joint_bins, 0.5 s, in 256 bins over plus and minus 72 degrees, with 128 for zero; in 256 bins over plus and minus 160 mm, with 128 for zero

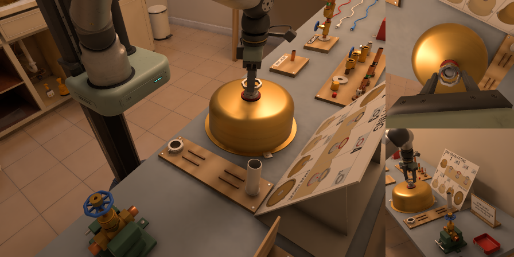R joints 26 52 70 111 -56 62 -136, 475 192 163, 0 0 -100, 42 -91 0, 59. Torso joints 541. Camera 790 -402 584, -52 53 -67, 77 63 -10

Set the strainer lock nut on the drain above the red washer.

127 131 127 129 125 127 130 118 128
